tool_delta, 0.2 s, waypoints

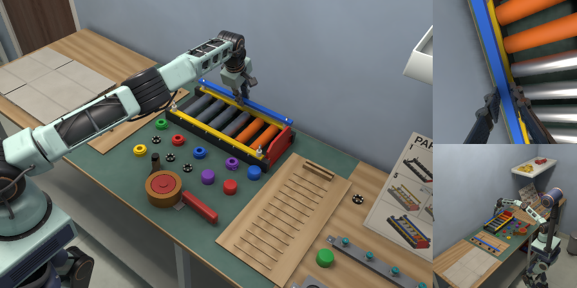R 112 821 1068, 21 93 29, -56 36 -74, 21. Base. Camera 924, 2 70 71, 100 -2 0

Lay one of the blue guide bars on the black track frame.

R500501504498501500479 B500500500
